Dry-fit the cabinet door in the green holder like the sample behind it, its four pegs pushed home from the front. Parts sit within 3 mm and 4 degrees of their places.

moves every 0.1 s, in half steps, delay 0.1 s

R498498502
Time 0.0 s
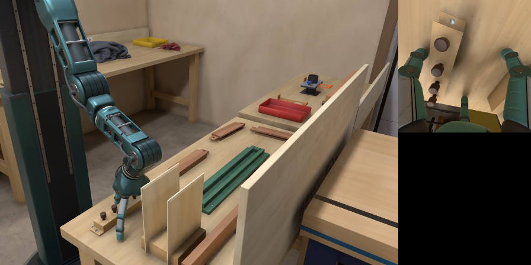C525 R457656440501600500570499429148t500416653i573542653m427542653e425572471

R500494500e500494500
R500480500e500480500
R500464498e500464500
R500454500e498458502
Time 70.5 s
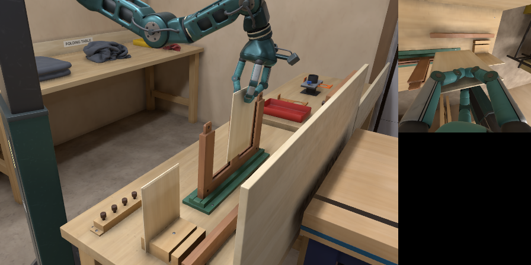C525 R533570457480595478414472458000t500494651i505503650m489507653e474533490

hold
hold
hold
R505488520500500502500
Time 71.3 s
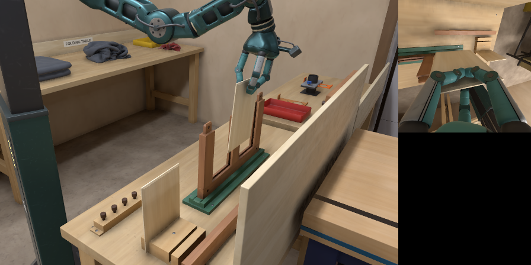C525 R536564469476595478414469460000t500494651i505503650m489507653e478530496

R523454594502502502500
R521454594
R519452596498498496500
R519454596496496494500
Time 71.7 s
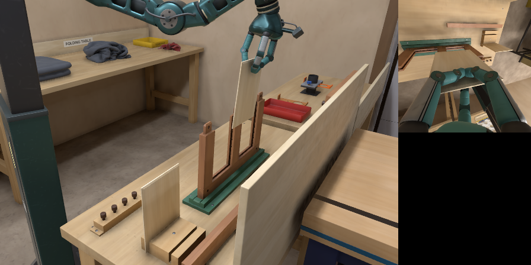C525 R541555488476595478414469460000t500494651i505503650m489507653e482526506

R519454598495496492500
R517454597497498492500
R515458595501500492500
R512470587504502494500
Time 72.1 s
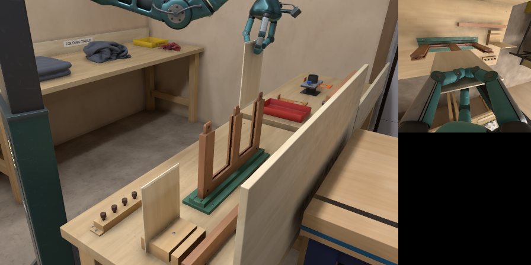C525 R545546509482595476413474459000t500494651i505503650m489507653e485523519

R509484571506504496500
R505508540
R503524514
R500524500502500500500
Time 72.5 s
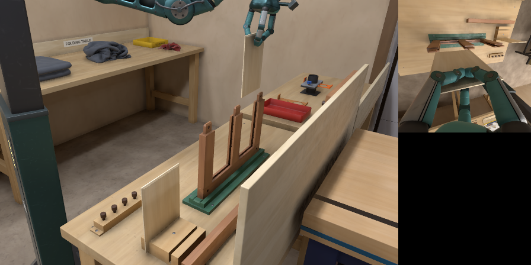C525 R546546519483596479412476460000t500494651i505503650m489507653e485523524

hold
hold
hold
R498508498500500502500
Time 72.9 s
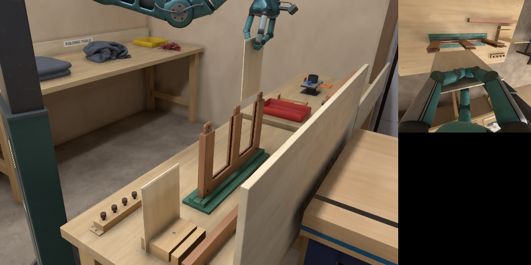C525 R546547518484596479412476460000t500494651i505503650m489507653e485524523

R500518496502500506500
R500526496
R500524498
R500524500
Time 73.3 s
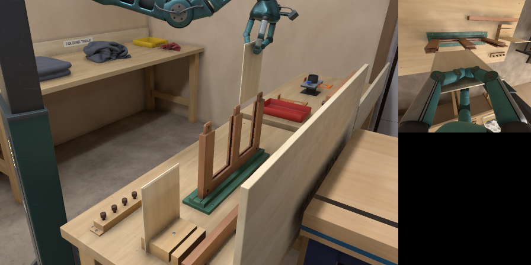C525 R546552518481596480412474460000t500495651i505503650m489507653e485525523

R500522502
R500524502
R498524500
R500522500
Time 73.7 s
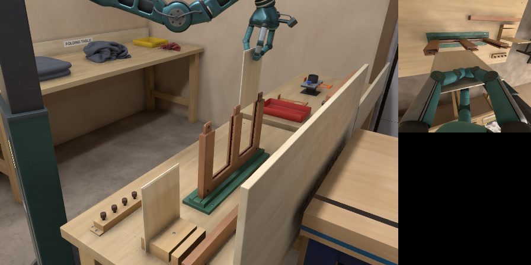C525 R546557518481596480412474460000t500494651i505503650m489507653e483528523

R500518500
R500512500
hold
hold
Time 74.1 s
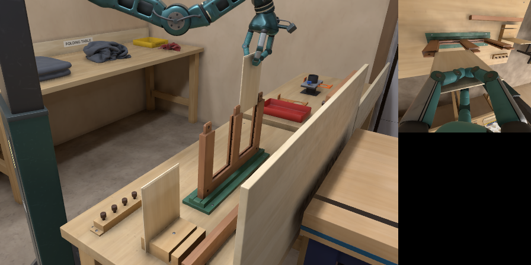C525 R547560518481596480412474460000t500494651i505503650m489507653e483530523

hold
R500520502
R500542502
R500562500
R500568500
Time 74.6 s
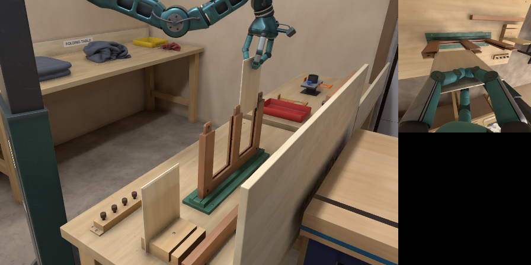C525 R547566518481596480412474460000t500494651i505503650m489507653e481533523

R500572500
R500572500
R500572500
R500572500
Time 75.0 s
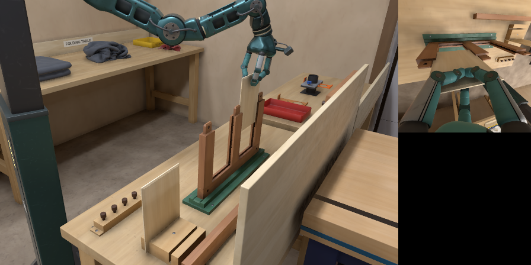C525 R547581518481596480412474460000t500495651i505503650m489507653e478540523

R500572500
R500568500
R498560500
R498550500
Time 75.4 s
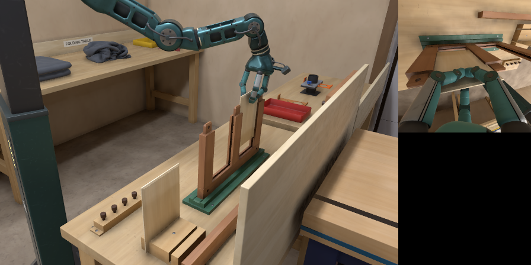C525 R547596518481596480412474460000t500495651i505503650m489507653e476543523

R500536500500500498500
R500526500
R500518500
R500516500
